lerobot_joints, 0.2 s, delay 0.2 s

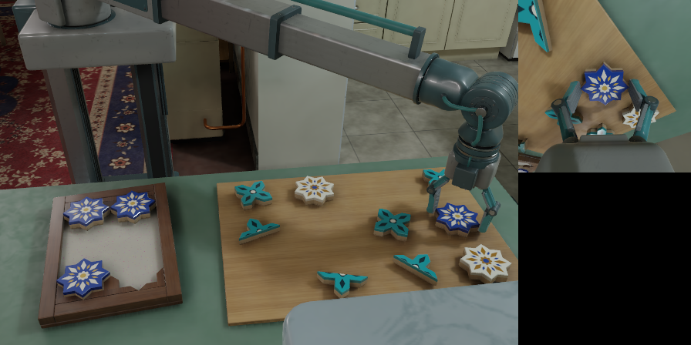R joints -47 86 257 242 0 -86 89, 700 701 27, 0 0 -100, 66 75 0, 78. Torso joints 545. Camera 1363 269 637, -80 10 -59, 13 99 0
{"j1.pos": -47.1, "j2.pos": 86.4, "j3.pos": 256.8, "j4.pos": 241.9, "j5.pos": 0.2, "j6.pos": -86.4, "j7.pos": 88.7, "grip.pos": 81, "t1.pos": 545.0}

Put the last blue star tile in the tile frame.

{"j1.pos": -45.5, "j2.pos": 88.8, "j3.pos": 244.9, "j4.pos": 230.2, "j5.pos": 0.2, "j6.pos": -88.9, "j7.pos": 87.2, "grip.pos": 71, "t1.pos": 545.0}
